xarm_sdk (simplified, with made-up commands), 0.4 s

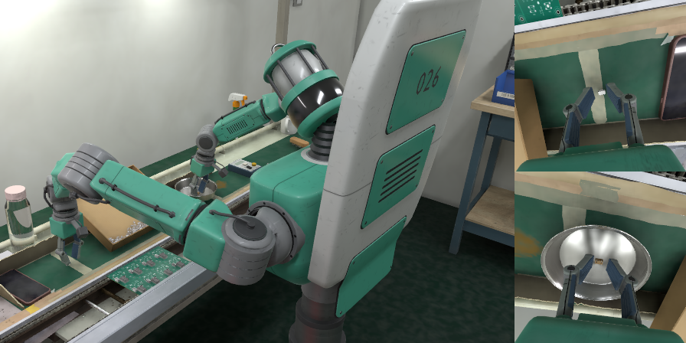R 693 -268 30, 21 1 -98, -2 100 0, 24. L 654 269 30, 0 0 -100, -14 99 0, 22. Base. Camera -516 961 908, 56 -72 -42, -77 -63 6
right.set_servo_cartesian([693.1, -268.4, 30.3, 179.9, 12.0, -178.7])
right.set_gripper_position(177)
left.set_servo_cartesian([653.9, 269.5, 30.1, -179.8, 0.0, -172.1])
left.set_gripper_position(163)
base.move(0.0, 0.0, 0.0)

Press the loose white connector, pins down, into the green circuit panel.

right.set_servo_cartesian([688.2, -268.8, 69.0, 179.9, 11.9, -178.7])
left.set_servo_cartesian([654.3, 269.6, 23.6, -180.3, 0.0, -171.6])
base.move(0.1, 0.0, 0.0)
